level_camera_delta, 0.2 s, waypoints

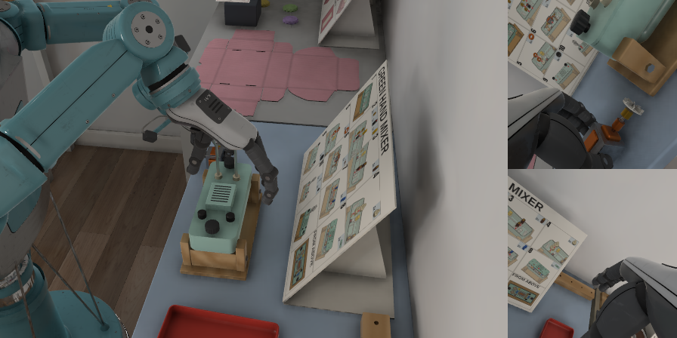R -36 465 523, 0 100 0, 91 0 -42, 96, tips 15 -12 123, 21 106 124, 4 106 125. L -96 736 910, 4 96 27, -99 0 14, 32, tips 15 -23 125, 21 -70 125, 5 -71 125. Base. Camera 768, -1 65 76, 100 1 0

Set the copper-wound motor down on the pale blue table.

R500500500 L500500500500500500503t500502500i500498500m500498500 B500500500
